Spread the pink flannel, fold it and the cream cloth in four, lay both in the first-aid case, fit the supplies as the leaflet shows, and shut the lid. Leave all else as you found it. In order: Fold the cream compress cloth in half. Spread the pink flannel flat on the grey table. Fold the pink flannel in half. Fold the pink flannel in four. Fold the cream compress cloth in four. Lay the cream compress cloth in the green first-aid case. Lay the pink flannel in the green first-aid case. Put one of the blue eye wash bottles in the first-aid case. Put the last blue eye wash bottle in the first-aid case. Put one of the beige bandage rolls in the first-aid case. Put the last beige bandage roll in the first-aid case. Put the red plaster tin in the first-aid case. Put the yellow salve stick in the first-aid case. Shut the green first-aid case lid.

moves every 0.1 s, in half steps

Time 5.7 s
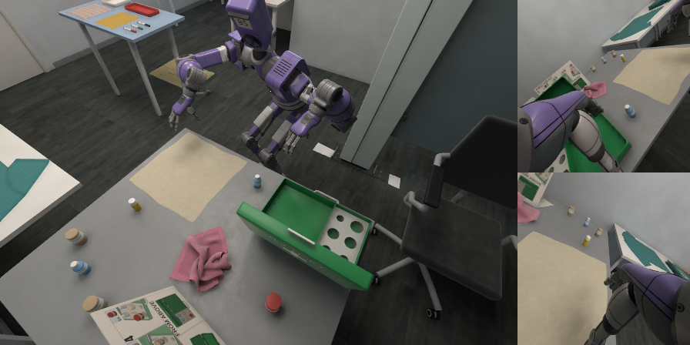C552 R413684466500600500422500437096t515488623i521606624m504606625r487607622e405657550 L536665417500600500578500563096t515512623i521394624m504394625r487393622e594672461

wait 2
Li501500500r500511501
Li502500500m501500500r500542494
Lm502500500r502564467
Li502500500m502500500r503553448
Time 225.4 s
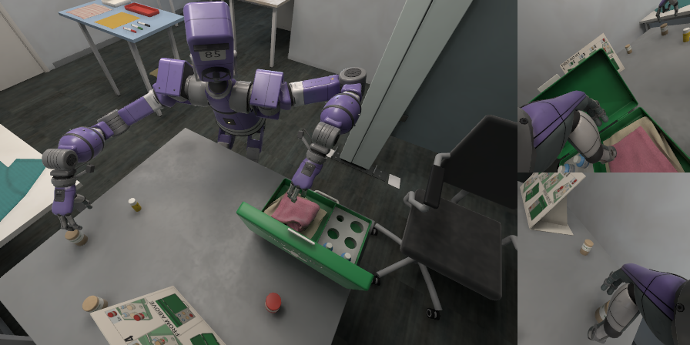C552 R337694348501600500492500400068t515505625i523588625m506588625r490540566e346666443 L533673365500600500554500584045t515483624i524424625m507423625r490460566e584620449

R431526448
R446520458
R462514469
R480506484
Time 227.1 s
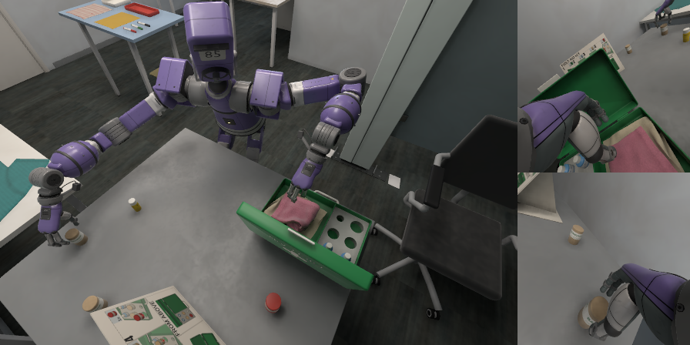C552 R325707339500600500493500400058t515510625i523582625m506583625r490540566e352667431 L533673365500600500554500584045t515483624i524424625m507423625r490460566e584620449

R502534500t500504500i500495500m500495500
R500518500t500504500i500495500m500495500
R500506500t500504500i500495500m500495500
Rt500504500i500496500m500495500
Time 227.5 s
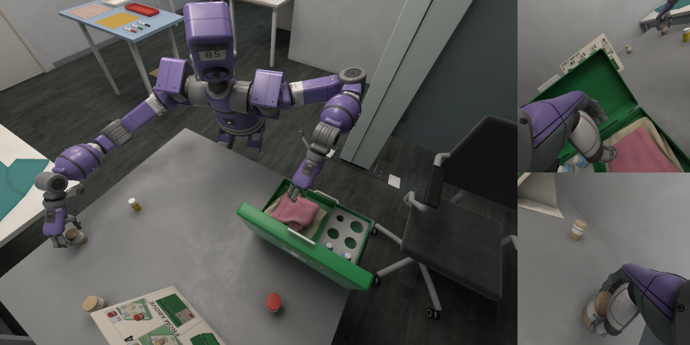C552 R325712339500600500493500400047t515515625i523576625m506577625r490540566e352669431 L533673365500600500554500584045t515483624i524424625m507423625r490460566e584620449

Rt500504500i500496500m500495500
Rt500504500i500496500m500495500
Rt500505500i500496500m500495500
Rt499500500i500496500m501500500
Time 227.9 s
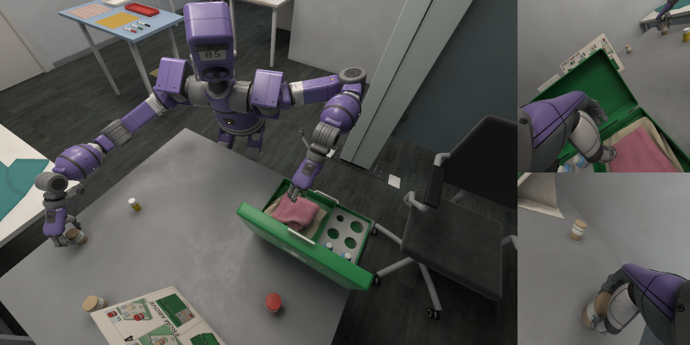C552 R325712339500600500493500400039t515517625i524571625m506572626r490540566e352669431 L533673365500600500554500584045t515483624i524424625m507423625r490460566e584620449

Rt500507499i500498500m500497499
Rt501515497i499495499m500494498r500500497
Rt502521495i499493498m500491497
R500496500t502519496i499492498m500491497r500500497
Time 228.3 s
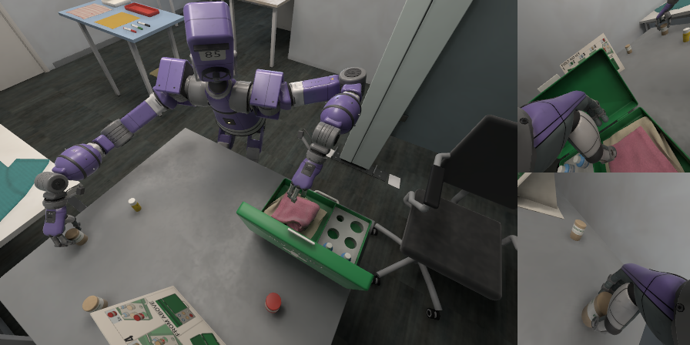C552 R325712339500600500493500400037t515520624i524571625m506572625r490541563e352669431 L533673365500600500554500584045t515483624i524424625m507423625r490460566e584620449

R500476500t501519496i499490498m500489497r500500497
R504452503
R525444521500502500500r500500497
R549448538e469498556
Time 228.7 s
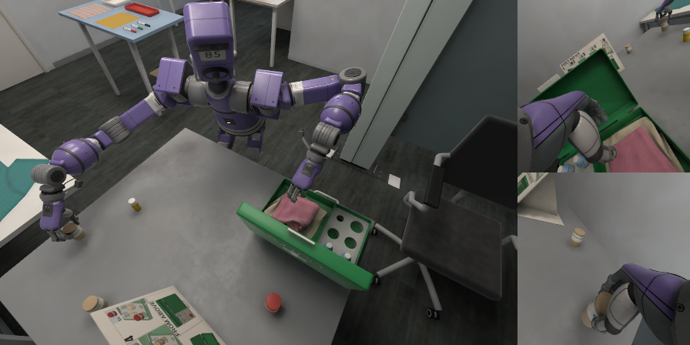C552 R328702342500600500492500400037t516519624i524571625m506572626r490541560e350667434 L533673365500600500554500584045t515483624i524424625m507423625r490460566e584620449

R567460554r500501497
R578464563502502500500
R583464564
R583464564502502498500t501519496r500501498
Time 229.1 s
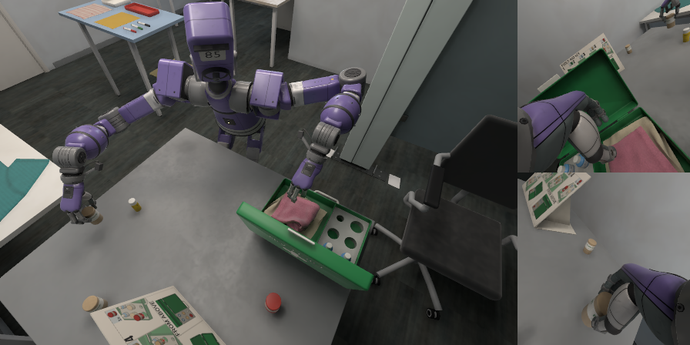C552 R345694355499600500491500400037t516519624i524571625m506572626r490542558e344667449 L533673365500600500554500584045t515483624i524424625m507423625r490460566e584620449

R580468562
R576470559
R560476547
R542482533500502498500
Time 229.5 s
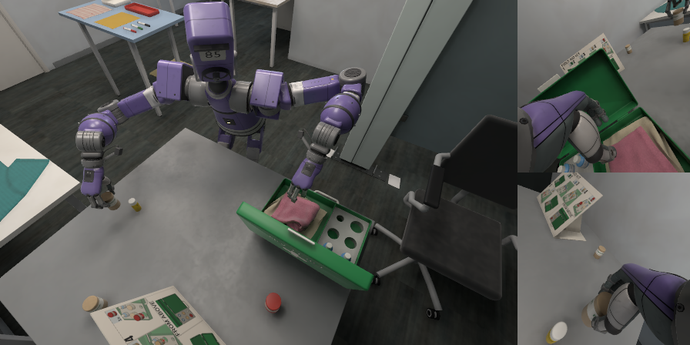C552 R359688366499600500490500401037t516519624i524571625m506572626r490542556e341664458 L533673365500600500554500584045t515483624i524424625m507423625r490460566e584620449

R522492517
hold
R502500500
hold
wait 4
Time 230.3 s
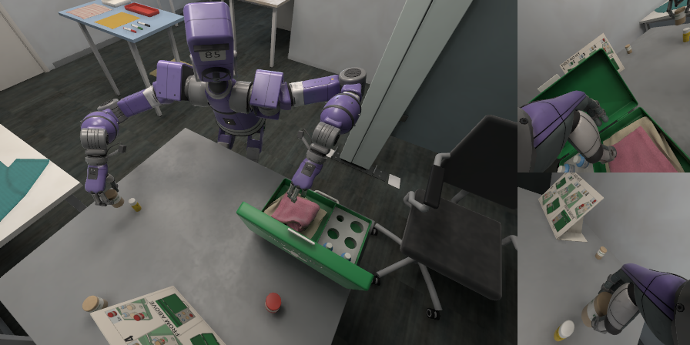C552 R361688367500600500489500401037t516519624i524571625m506572626r490542556e340663459 L533673365500600500554500584045t515483624i524424625m507423625r490460566e584620449

B499502500
B499505500
B498507501
R502498500 B498509501
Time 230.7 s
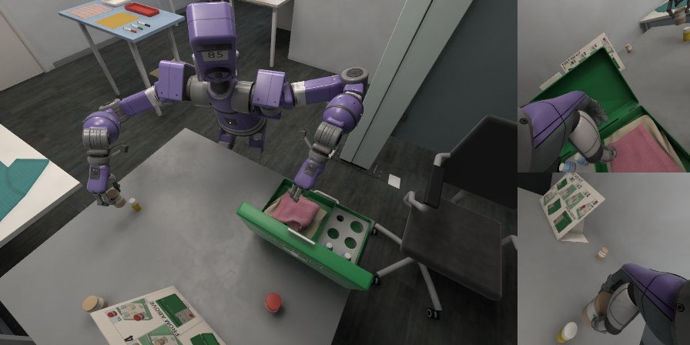C552 R364687367500600500489500401037t516519624i524571625m506572626r490542556e342663459 L535673365500600500554500584045t515483624i524424625m507423625r490460566e586620449

B497511501
B496514501
B496516501
B495518501
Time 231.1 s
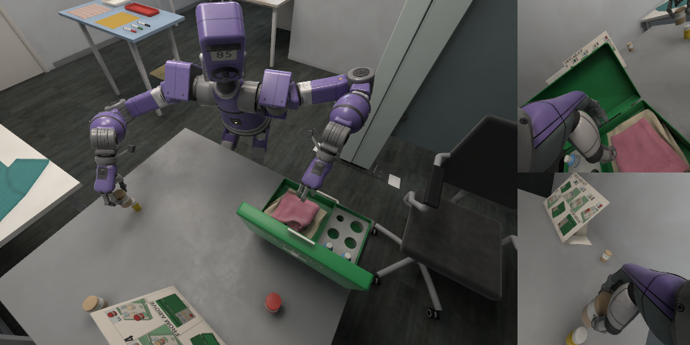C552 R369687367500600500490500401037t516519624i524571625m506572626r490542556e348663459 L541673366500600500554500584045t515483624i524424625m507423625r490460566e592620449

B495519502
B494521502
B494523502
B493525502
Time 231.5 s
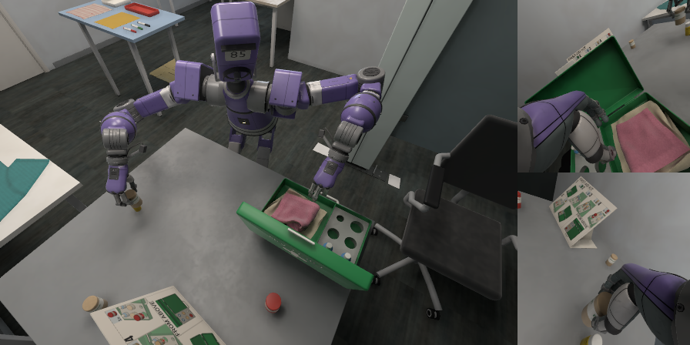C552 R381687367500600500490500400037t516519624i524571625m506572626r490542556e358663459 L552673367500600500553500585045t515483624i524424625m507423625r490460566e601620450

R500500500 B492528502
B492529502
B492531502
B491532503
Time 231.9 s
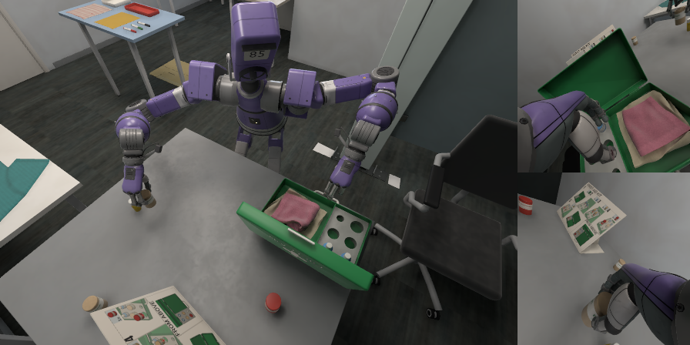C552 R395687367500600500491500400037t516519624i524571625m506572626r490542556e371663458 L566673368500600500553500585045t515483624i524424625m507423625r490460566e615620452

B491533503
B491535503
B490536503
B489537503
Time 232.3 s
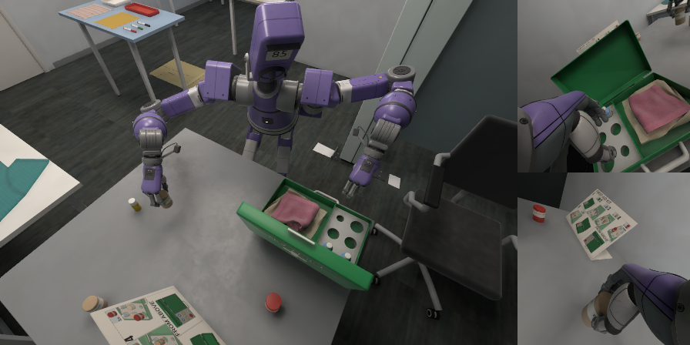C552 R412687367500600500492500400037t516519624i524571625m506572626r490542556e386663458 L583673369500600500552500585045t515483624i524424625m507423625r490460566e630620454

B489538503
B490539503
B490540503
B489540503
